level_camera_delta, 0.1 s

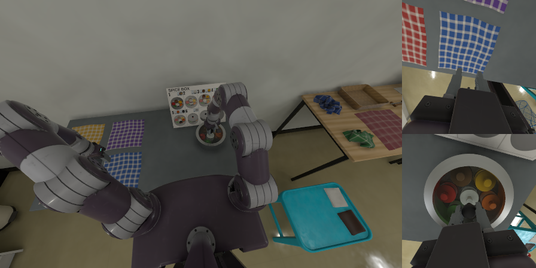R 71 774 504, 0 100 1, 85 0 52, 31. L -506 668 253, 0 100 -1, 99 0 17, 33. Base. Head -10 58. Camera 1677, 0 85 53, 100 0 0

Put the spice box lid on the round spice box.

R500503500500500500490 L500500500 B500500500
